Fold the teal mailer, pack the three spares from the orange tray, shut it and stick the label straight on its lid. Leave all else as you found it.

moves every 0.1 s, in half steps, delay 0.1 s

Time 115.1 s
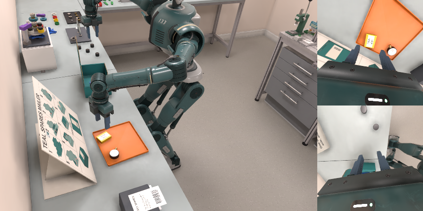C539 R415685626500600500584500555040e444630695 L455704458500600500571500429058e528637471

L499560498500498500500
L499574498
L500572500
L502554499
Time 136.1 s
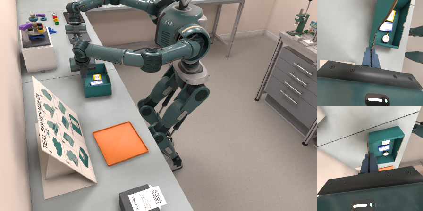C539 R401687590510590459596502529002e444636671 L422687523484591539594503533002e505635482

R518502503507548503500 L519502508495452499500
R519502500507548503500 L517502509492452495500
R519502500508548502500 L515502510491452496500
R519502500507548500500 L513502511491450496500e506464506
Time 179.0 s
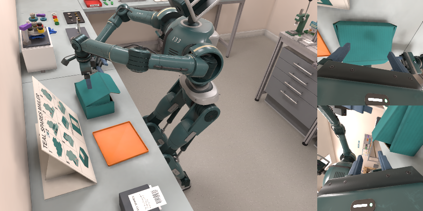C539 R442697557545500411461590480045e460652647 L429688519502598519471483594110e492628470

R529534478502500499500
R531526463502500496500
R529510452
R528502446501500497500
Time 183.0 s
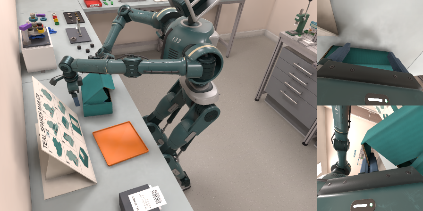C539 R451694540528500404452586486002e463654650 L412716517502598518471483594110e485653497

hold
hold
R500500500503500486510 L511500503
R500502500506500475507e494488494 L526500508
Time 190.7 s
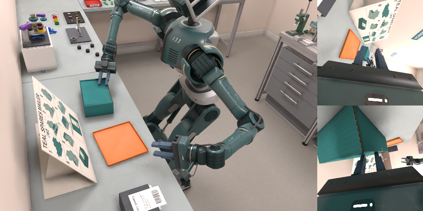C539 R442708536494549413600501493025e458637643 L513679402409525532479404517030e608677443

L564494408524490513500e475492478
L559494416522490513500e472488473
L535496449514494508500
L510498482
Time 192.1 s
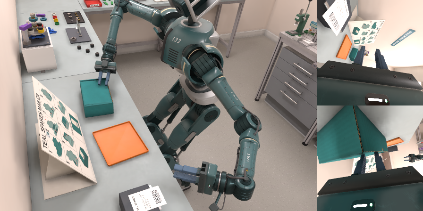C539 R442708536494549413600501493025e458637643 L528677381404508527491401496030e603673438

Le511466496
Le509466495
Le508460493
L500502500e505460492
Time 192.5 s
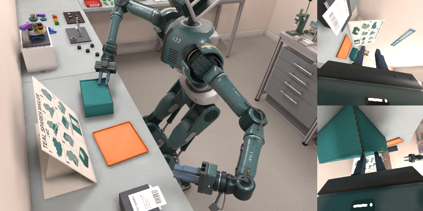C539 R442708536494549413600501493025e458637643 L528677381404508527490401496030e606666437

Le501468495
Le500470496
Le499466494
Le498466492
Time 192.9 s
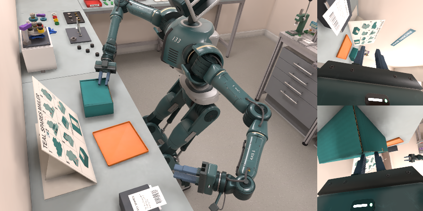C539 R442708536494549413600501493025e458637643 L528677381404508527490401496030e606658435

Le496470493
Le494470494
Le493468492
Le491470493
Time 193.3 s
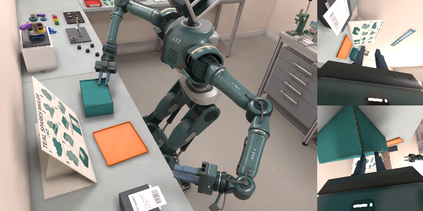C539 R442708536494549413600501493025e458637643 L528677381404509528490401496030e605651434

R500504500e499500498 Le491474493
Re499502498 L500500500501500502500e490474495
Le488476496
Le488476496
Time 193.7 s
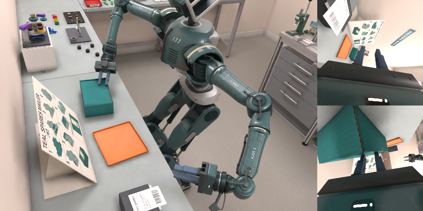C539 R442708536494549413600501493025e458638643 L528677381404508528490401496030e603645432

Le487480494
Le485478495
Le485478495
L500500500e485480495
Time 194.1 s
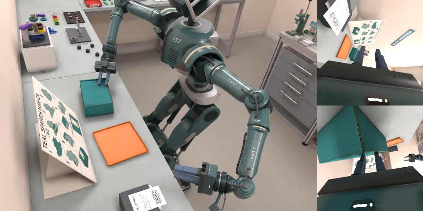C539 R442708536494549413600501493025e458638643 L528677381404508528490401496030e600640431

L502500499500498500500e487482494
Le485480495
hold
Le485486495
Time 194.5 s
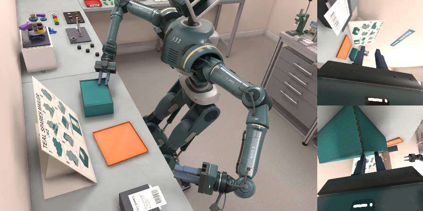C539 R442708536494549413600501493025e458638643 L528677381404508527490401496030e597636430

Le480482494
Le477482493
Le480486494
Le480488494
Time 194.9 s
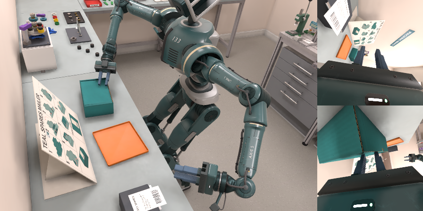C539 R442708536494549413600501493025e458638643 L528677381404508527490401496030e593632428

R500498500502502499487 L500504500e479492492
R492472502502508499500 L503536501
R480444502500512500500 L505568501
R457448507498514501500 L507584503
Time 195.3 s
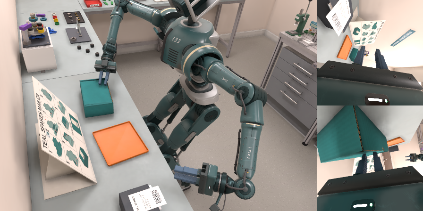C539 R441706536492550414600500491014e459637644 L528680381404509527490401496030e589632427

R433472512498516501500 L504584502
R419490516499516503500 L498584501
R423498516501514502500 L491580496
R451500508500510500500 L466560486
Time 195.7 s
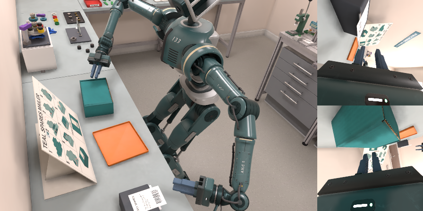C539 R426698539480549415598502478012e460629643 L529700381404508527490401496030e585650424

R483500503 L443536476
R497500502 L453516479500500500500
L474506488
L490500495
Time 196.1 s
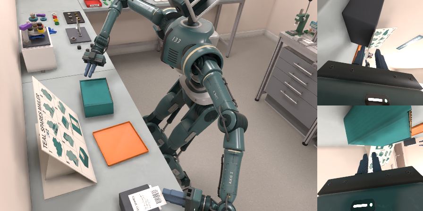C539 R422698540478549416597501475012e460629643 L520707377404508528491401496030e580661424

hold
hold
L500500500500500500470
hold
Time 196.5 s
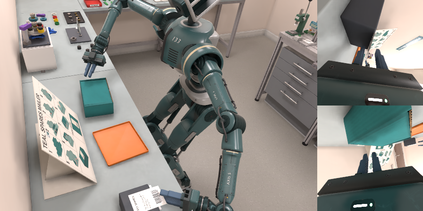C539 R422698540478549416597502475012e460629643 L519707377404508527490401496030e579661424

hold
hold
hold
hold
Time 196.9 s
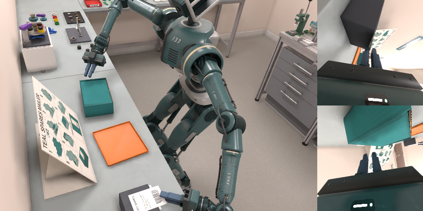C539 R422698540478549416597502475012e460629643 L519707377404508527490401496003e579661424

hold
hold
L507456503
L506414510
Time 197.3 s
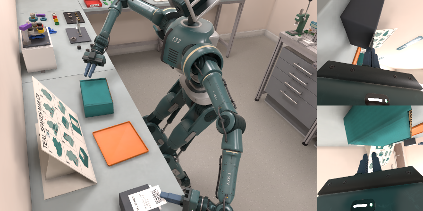C539 R422698540478549416597502475012e460629643 L519707377404508527490401496000e579661424

L494410536
L474434562
L459466579
L448488588
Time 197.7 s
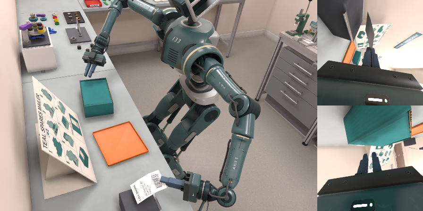C539 R422698540478549416597502475012e460629643 L517691384404508527490401496000e588640425

L442498591500502500500
L445500591500504500500
L445500591
L444500590500502500500
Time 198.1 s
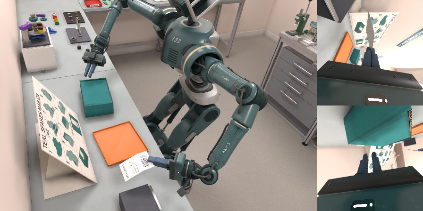C539 R422698540478549416597502475012e460629643 L505690404405508529490401496000e591631428

L442500591500504500500
L444500590
L445500591500502500500
L445500591500502500500
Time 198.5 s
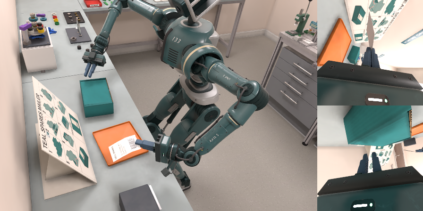C539 R422698540478549416597502475012e460629643 L491690426405508530490401496000e591631428

L445500591500504500500
L444502590
L445502591500502500500
L451502593500502500500
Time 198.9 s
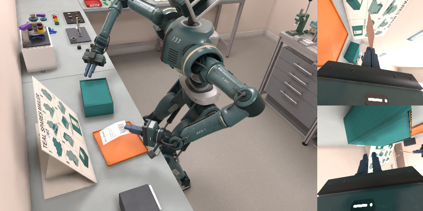C539 R422698540478549416597502475012e460629643 L479690446406508532490401496000e588640425

L454504595500502500500
L458506597500502500500
L460506596
L460506596500502500500
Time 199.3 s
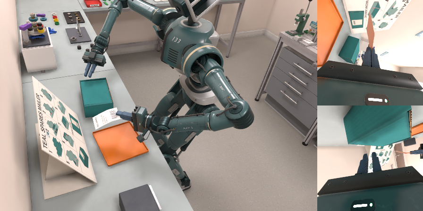C539 R422698540478549416597502475012e460629643 L470691464406508534490401496000e583650423

L461506598
L461506598497502499500e428568504
L461508598497502499500
L462508595499502498500e404550516
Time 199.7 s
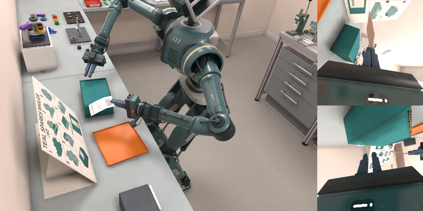C539 R422698540478549416597502475012e460629643 L460692488407508536490401496000e564669424

L462510595499502498500e392534518
L460508596e379518524
L461508598500502500500e373508534
L461508598500502500500e373500546
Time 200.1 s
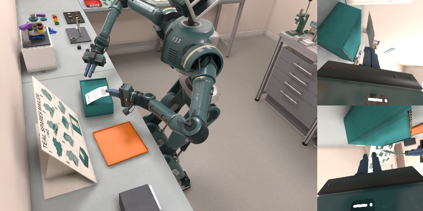C539 R422698540478549416597502475012e460629643 L452694507407508537490401497000e546674427

L462508595e375490556
L463506590e384480563
L477504556499500498500e430484542
Le478492513
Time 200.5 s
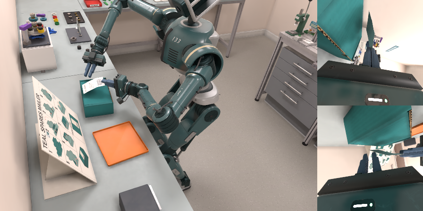C539 R422698540478549416597502475012e460629643 L442695530408508538490401497000e516672441

hold
L502500499
hold
hold
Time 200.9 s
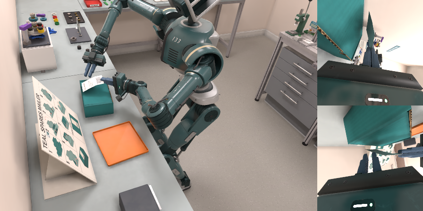C539 R422698540478549416597502475012e460629643 L442696530408508537490401497000e516671441

L501512502
R501500495500498500500 L504522502e494502506
R504502472500492500500 L505528504e492502507
R507504446501484502500 L504524502e494502506
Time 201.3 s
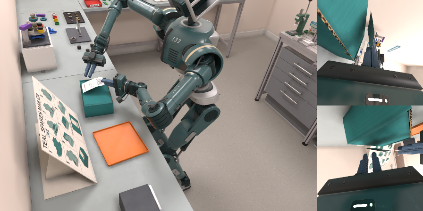C539 R422698539479549415597501476012e460629642 L443699531408508537490401497000e515672441

R508504432501482502500 L505526501e497508507
R510504436500482500500 L505524501
R507516461 L503514501
R502524487500496500500
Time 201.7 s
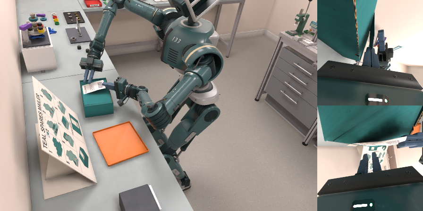C539 R424700525490549414599502489012e455626627 L444704531408509537490401497000e515674443

R500528500
R498528501
R498530501
R500528500
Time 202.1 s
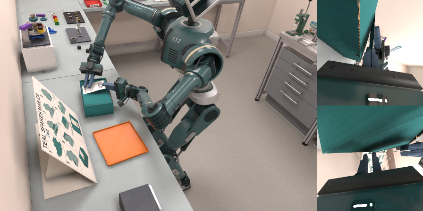C539 R424706525490549414599502490012e453630625 L444704531408509537490401497000e515674443

R500516500
hold
hold
R502516503
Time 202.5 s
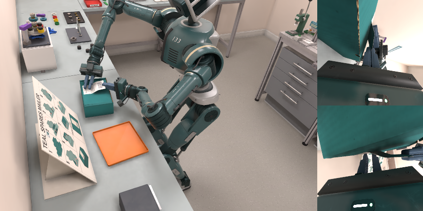C539 R424707524490548413599502490012e452633625 L444704531408509537490401497000e515674443

L501500502500502500513
hold
hold
hold
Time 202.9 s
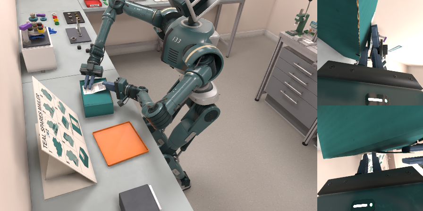C539 R424707524490548413599503490012e452633626 L444704531408509538490401497013e515674443

L500500500
L515498505
L531494509
L537494511
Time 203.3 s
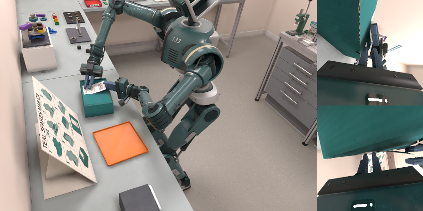C539 R424707524490548413599503490012e452633626 L446703532408508538490401497013e515674443

L534494510
L520496506
hold
L500500500
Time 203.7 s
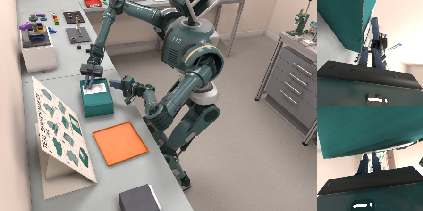C539 R424707524490548413599503490012e452633626 L452702534408509538490401497013e516675442

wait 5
L497502499
hold
hold
hold
R501504502 L515484475500500500527
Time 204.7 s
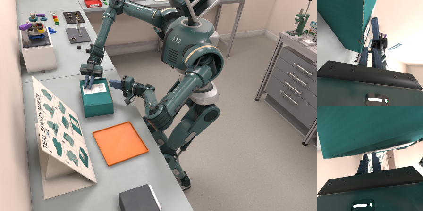C539 R424707524490548413599503490012e452633626 L452702534408508538490401497013e516675442

R505492504503500498517 L530468449
R520478506 L538462440
R537470511 L539462441
R553480517 L538462442
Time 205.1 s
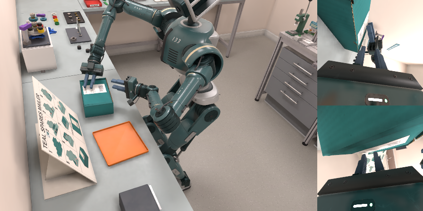C539 R426705525490549413599502490026e453631627 L458697525408509538490401497032e524670434

R561496519 L534464444
R557514517 L522478466
R548524513
R526528508500500500500 L498500501
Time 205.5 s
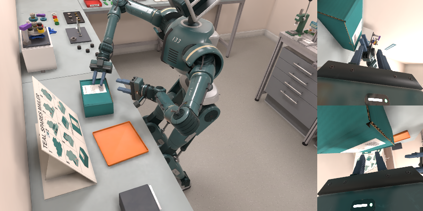C539 R438704529490549413599502490029e456638639 L465690514408509538490401497040e539662426

R508524505
R500514500
hold
R500496500
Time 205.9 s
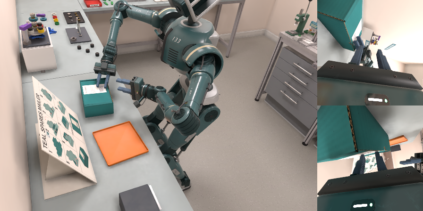C539 R441708530490549413599502490029e458646643 L465690514408508538490401497040e539662426

R497486499
R485474495
R470474490
R462494488
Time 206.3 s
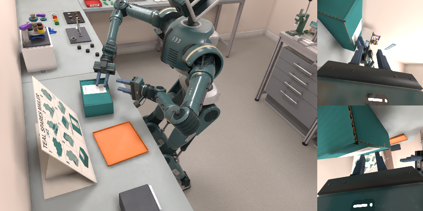C539 R440705530490549413599502490029e457641642 L465690514408508538490401497040e539662426

R462516488
R477526493
R492524498
R498516501
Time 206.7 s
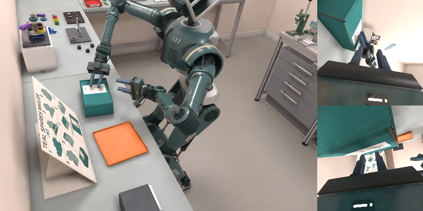C539 R433707527490549413599502490029e454636634 L465690514408508538490401497040e539662426

hold
R501508502
hold
hold
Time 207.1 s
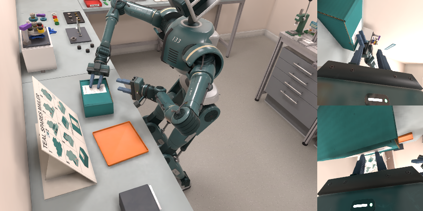C539 R432707527490548413599503490029e454637634 L465690514408508538490401497040e539662426

R501498502
R499486503502502499520
R495458510502506499500
R487440524502512499500
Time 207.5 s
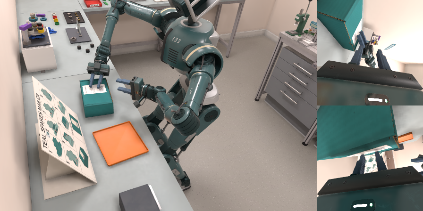C539 R432705528489549414599502489029e455634635 L465690514408509538490401497040e539662426

R475444543500520500500
R463462559500528500500
R458472570500530500500e541538580
R461476568500528500500e541530569 L500500500
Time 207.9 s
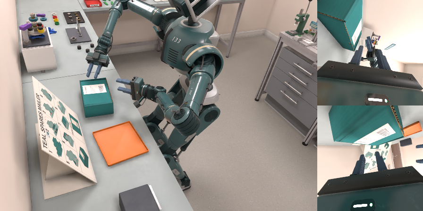C539 R427695536477549416597502475035e461634646 L465690514408508538490401497040e539662426

R475484541498518501500e525518538
hold
hold
hold
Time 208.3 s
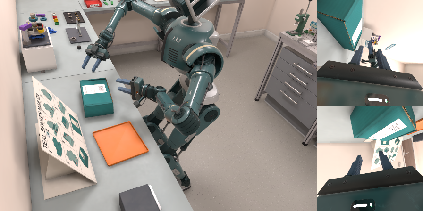C539 R422692546466549420592502462049e466638655 L465690514408509538490401497040e539662426

hold
hold
hold
hold
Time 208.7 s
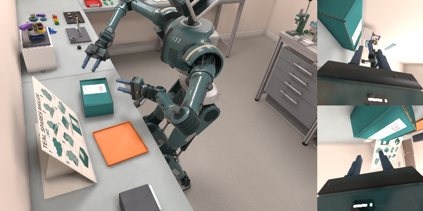C539 R422692546466549420592502462049e466638655 L465690514408508538490401497040e539662426

hold
hold
hold
